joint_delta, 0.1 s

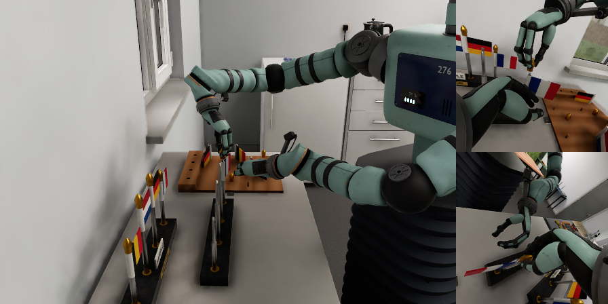R joints 39 63 -24 87 138 -107 -39, 458 -320 176, 0 -1 -100, -9 100 -1, 9, tips 13 27 104, 21 49 105, 5 49 105. L joints 63 -2 -78 72 13 -34 136, 391 -300 116, -20 -83 -53, -97 23 0, 13, tips 13 -26 105, 18 -52 105, 4 -52 105. Torso joints 273. Base. Camera 841 601 589, -37 -85 -38, -92 40 -1

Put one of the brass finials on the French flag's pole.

R495495500496493503493491t501517494i498492497m500493497 L500500500500500500500501t500499500i500500500m500500500 B500500500
